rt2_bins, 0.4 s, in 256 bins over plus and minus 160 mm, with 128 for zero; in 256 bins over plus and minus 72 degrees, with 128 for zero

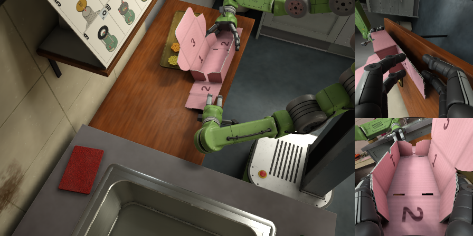R 525 -85 868, -11 95 -29, 95 2 -31, 126, tips 18 -76 146, 18 70 146, -18 66 147, -18 -69 147. L 458 210 859, 17 -85 -49, -10 48 -87, 30, tips 18 23 147, 18 -23 147, -18 -23 147, -18 23 147. Base. Camera 342 874 1831, 19 -49 -85, -93 -37 0

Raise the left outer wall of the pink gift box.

0 128 128 128 128 128 128 23 128 128 128 128 128 128 128 128 128 128 128 128 129 128 128 128 128 128 195 128 128 128 128 128 128 128 128 128 128 128 128 128 128 128
